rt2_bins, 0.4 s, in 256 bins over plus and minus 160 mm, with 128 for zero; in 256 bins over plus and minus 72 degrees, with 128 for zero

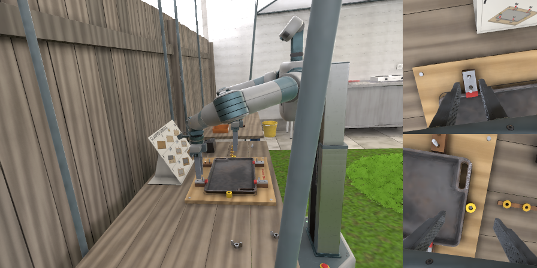R 389 -42 887, 3 0 -100, 2 -100 0, 100. L 550 301 860, 0 0 -100, 1 -100 0, 38. Base. Camera 300 1376 1372, 20 -94 -27, -98 -18 -8

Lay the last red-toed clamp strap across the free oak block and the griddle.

0 196 77 127 128 126 128 55 128 128 141 128 128 128 179 128 128 128
